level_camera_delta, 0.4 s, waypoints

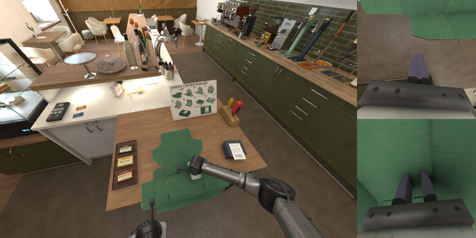R 84 798 232, -6 100 -1, -24 0 97, 22. L -93 754 -10, 5 99 14, 100 -6 1, 0. Base. Head -4 49. Camera 1714, 0 75 66, 100 0 0

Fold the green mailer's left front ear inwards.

R501505499500500501500 L513530502499476506500 B500500500
